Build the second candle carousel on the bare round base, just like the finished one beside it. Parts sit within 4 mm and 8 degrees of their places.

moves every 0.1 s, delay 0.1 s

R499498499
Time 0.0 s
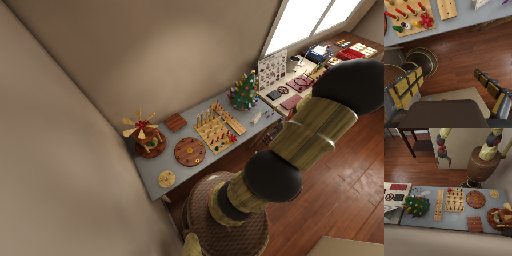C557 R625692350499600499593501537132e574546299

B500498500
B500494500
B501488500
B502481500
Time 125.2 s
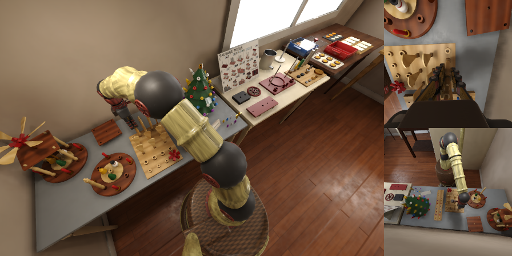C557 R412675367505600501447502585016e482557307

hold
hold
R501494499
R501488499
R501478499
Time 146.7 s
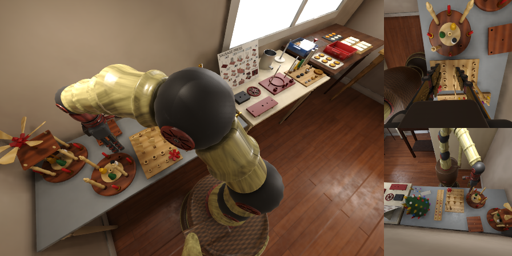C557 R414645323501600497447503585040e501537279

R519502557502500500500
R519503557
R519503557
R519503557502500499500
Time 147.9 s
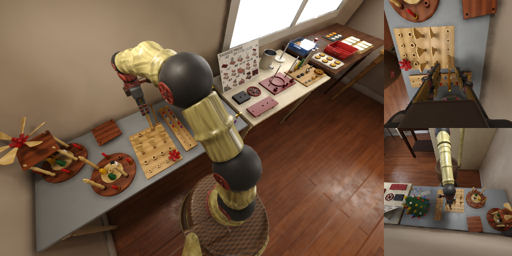C557 R431652378502600499447502585040e497547305

R501501499
hold
hold
hold
hold
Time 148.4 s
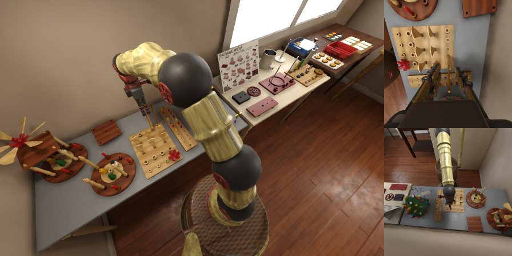C557 R432654379502600499447501585040e497547306

hold
R501500501
R500504503499500500500
R500511504498500499500
R500519504497500499500
R500525502
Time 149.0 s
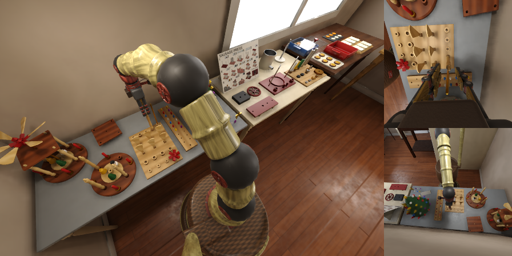C557 R431656380502600498447503585040e495549308

R501528500
R502529498
R502527498
R502520498
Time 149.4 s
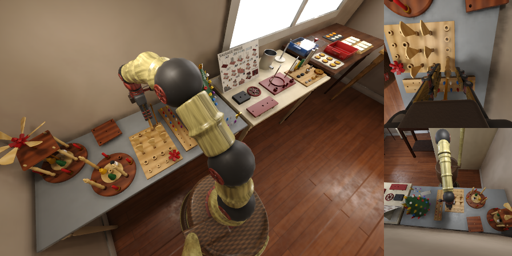C557 R431669380503600496447505585040e493553312

R501512499
hold
hold
hold
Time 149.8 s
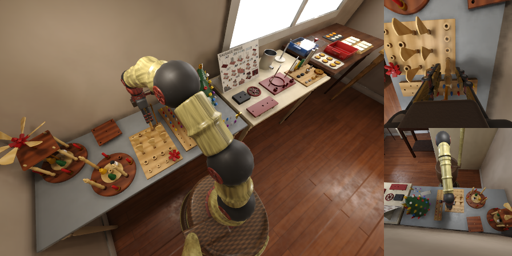C557 R431674380503600496447505585040e492555313

R501498499500500501460
hold
hold
R502499500
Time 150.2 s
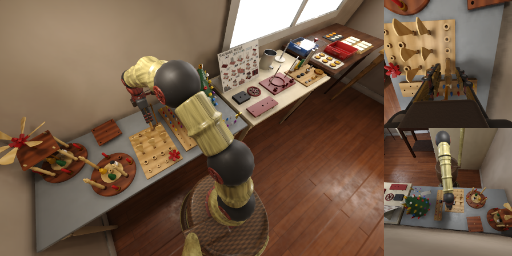C557 R431674380502600496447504585040e492555313

hold
hold
hold
hold
